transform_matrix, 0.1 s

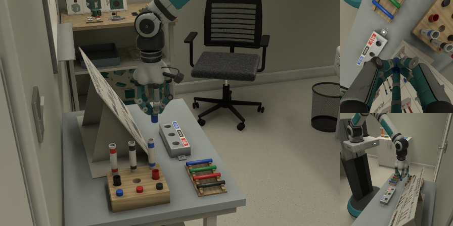R 674 -10 172, 0 0 -100, 100 2 0, 14, tips 0 -15 147, 15 -5 146, 9 13 147, -9 12 146, -14 -5 146. Base. Camera 490 1110 714, 11 -89 -44, -99 -11 -3
matrix: -0.025 1.000 -0.003 0.674 1.000 0.025 0.004 -0.010 0.004 -0.003 -1.000 0.172; gripper: 0.014; thumb: 0.000 -0.015 0.147; index: 0.015 -0.005 0.146; middle: 0.009 0.013 0.147; ring: -0.009 0.012 0.146; little: -0.014 -0.005 0.146
base: 0.000 0.000 0.000

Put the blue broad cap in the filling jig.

matrix: -0.024 1.000 -0.004 0.667 1.000 0.024 -0.001 -0.061 -0.001 -0.004 -1.000 0.152; gripper: 0.000; thumb: 0.000 -0.006 0.142; index: 0.004 0.000 0.139; middle: 0.002 0.002 0.140; ring: -0.002 0.002 0.140; little: -0.003 -0.002 0.140
